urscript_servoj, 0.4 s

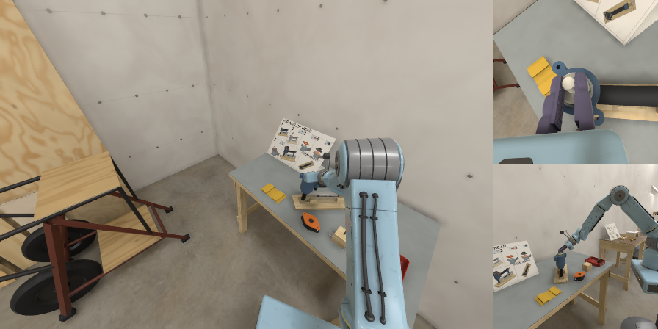R joints -18 41 -21 106 114 46 32, 704 114 1036, 73 43 -53, 51 -86 0, 14. Torso joints 583. Camera 20 214 1582, 73 27 -63, 34 -94 0
servoj([-0.3173, 0.7238, -0.3603, 1.8448, 1.9926, 0.7976, 0.5507])
rq_move(207)
set_torso([0.583])

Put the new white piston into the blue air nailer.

servoj([-0.3189, 0.7356, -0.3618, 1.8484, 2.0104, 0.8125, 0.5272])
rq_move(255)
